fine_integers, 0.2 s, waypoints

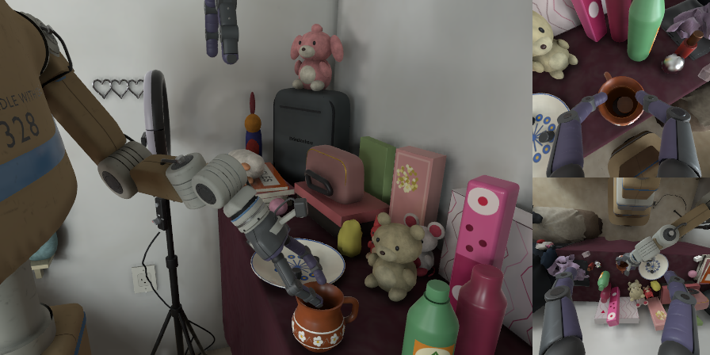R 336 -86 482, 0 0 -100, 0 100 0, 126, tips 0 -74 146, 0 74 147. L 483 -67 108, 60 -31 -73, -46 -89 0, 41, tips 0 29 146, 0 -29 147. Camera 267 -577 496, 23 91 -34, 97 -25 0
33626,-8605,48212,-1,-31399,6,12610,0,-7437,14613,0,7362,14675,48259,-6731,10798,26954,-6614,10590,4127,0,2936,14598,0,-2852,14658

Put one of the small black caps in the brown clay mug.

33640,-8609,48209,-2,-31410,7,12610,0,-7436,14613,0,7360,14675,48293,-6636,11125,26954,-6615,10591,4195,0,2956,14597,0,-2846,14651
